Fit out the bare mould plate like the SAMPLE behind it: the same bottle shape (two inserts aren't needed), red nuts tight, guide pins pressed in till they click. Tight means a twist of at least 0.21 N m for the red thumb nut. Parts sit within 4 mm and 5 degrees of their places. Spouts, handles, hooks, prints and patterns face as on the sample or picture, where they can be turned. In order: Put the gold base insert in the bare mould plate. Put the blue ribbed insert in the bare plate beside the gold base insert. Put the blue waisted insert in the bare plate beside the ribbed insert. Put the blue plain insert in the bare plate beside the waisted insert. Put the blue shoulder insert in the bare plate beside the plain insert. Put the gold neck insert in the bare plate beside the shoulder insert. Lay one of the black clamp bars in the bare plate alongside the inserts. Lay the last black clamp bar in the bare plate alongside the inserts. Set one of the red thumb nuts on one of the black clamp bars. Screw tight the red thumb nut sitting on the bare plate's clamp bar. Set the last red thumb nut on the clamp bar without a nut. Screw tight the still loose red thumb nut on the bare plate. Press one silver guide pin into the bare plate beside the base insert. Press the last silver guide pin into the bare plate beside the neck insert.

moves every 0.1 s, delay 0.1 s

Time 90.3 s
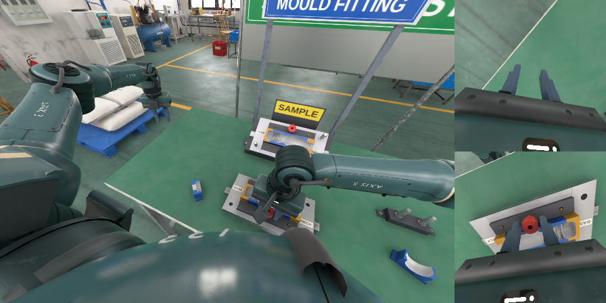C546 R530609295499600501404499530036e601545273 L423604401500600501599500511037e415534327 E524546

R500500501501440500500
R500500500500441500500
R500500500500441500500
R500500500501441500500
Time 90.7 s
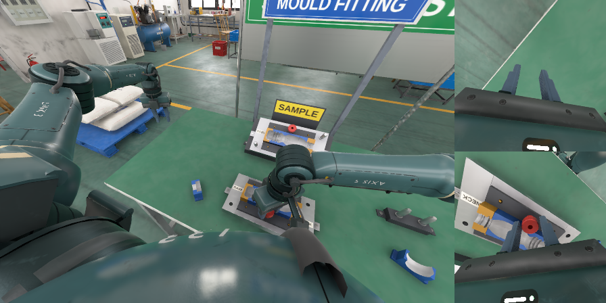C546 R530609295499600500417499444036e600542273 L423604401500600501599500511037e415534327 E524546

R500500501501441500500
R500500500501440500500
R500500500500440500500e498491502
R500500500500441500500
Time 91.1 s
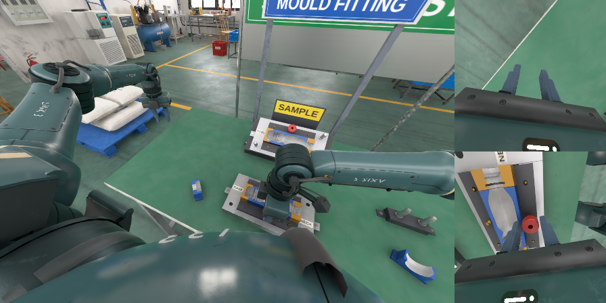C546 R530609295499600500491499400036e600540274 L423604401500600501599500511037e415534327 E524546

R500500501501441500500
R500500500501440500500
R500500500500440500500
R500500500500441500500
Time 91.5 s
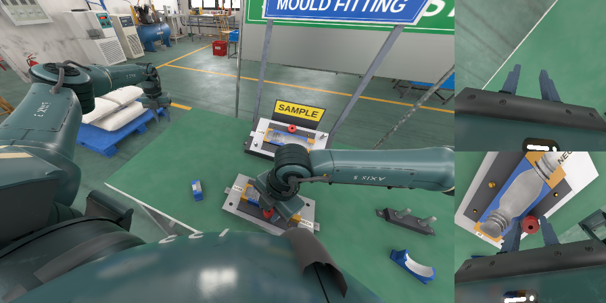C546 R530609295500600499572499430036e599538274 L423604401500600501599500511037e415534327 E524546

R500500500501441500500
R500500500501441500500
R500500500500441500500
R500500500500441500500
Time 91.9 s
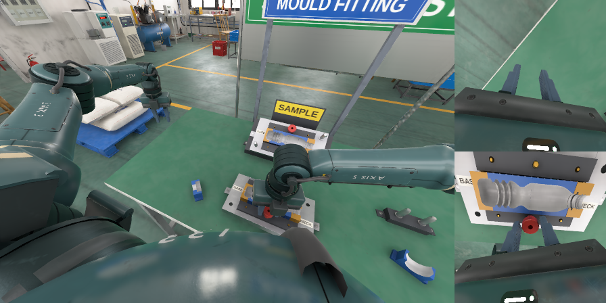C546 R530609295501600500599499511036e599537275 L423604401500600501599500511037e415534327 E524546

R500500500500452500500e498494501
R500500499501467500486
R500500500500483500500
R500499500500494500500
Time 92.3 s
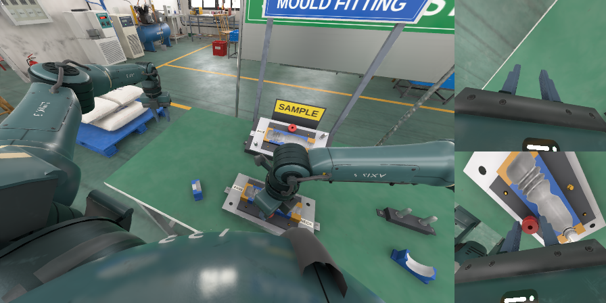C546 R530609295501600500574499567028e598535275 L423603401500600501599500511037e415534327 E524546

hold
R500500500500502500500
R500500500500520500494
R500500500500543500500
